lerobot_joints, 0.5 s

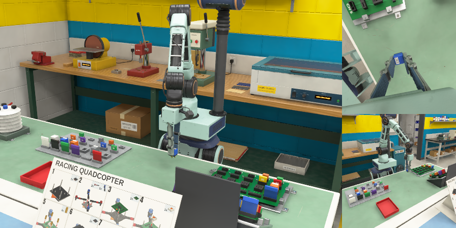R joints -9 13 14 123 -5 45 -65, 384 139 119, -1 -1 -100, 100 2 -1, 27. Torso joints 371. Base. Camera 1628 828 744, -83 -47 -32, -50 87 2
{"j1.pos": -9.3, "j2.pos": 13.1, "j3.pos": 13.6, "j4.pos": 122.7, "j5.pos": -4.6, "j6.pos": 45.2, "j7.pos": -65.1, "grip.pos": 19, "t1.pos": 371.3, "forward.pos": 0.0, "left.pos": 0.0, "turn_left.pos": 0.0}

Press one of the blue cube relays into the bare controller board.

{"j1.pos": -23.1, "j2.pos": 21.0, "j3.pos": 17.4, "j4.pos": 112.6, "j5.pos": -8.0, "j6.pos": 47.8, "j7.pos": -46.3, "grip.pos": 0, "t1.pos": 371.3, "forward.pos": -0.1, "left.pos": 0.0, "turn_left.pos": 0.0}
